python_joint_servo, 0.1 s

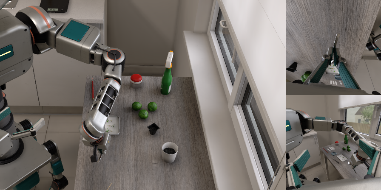R joints 48 34 -28 111 -77 82 -79, 445 -50 388, -25 97 -7, 95 26 15, 144. L joints 85 23 -97 85 -142 128 136, 535 214 54, -19 34 -92, -88 -48 0, 5. Torso joints 253. Camera 1327 -487 1330, -48 57 -67, 73 68 6
right.servo_j([0.834, 0.590, -0.481, 1.944, -1.352, 1.425, -1.374])
right.gripper.move(0.144)
left.servo_j([1.491, 0.405, -1.689, 1.486, -2.482, 2.235, 2.377])
left.gripper.move(0.005)
torso.move(0.253)

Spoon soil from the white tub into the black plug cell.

right.servo_j([0.834, 0.590, -0.481, 1.944, -1.353, 1.425, -1.373])
left.servo_j([1.594, 0.521, -1.615, 1.525, -2.416, 2.208, 2.249])
left.gripper.move(0.000)
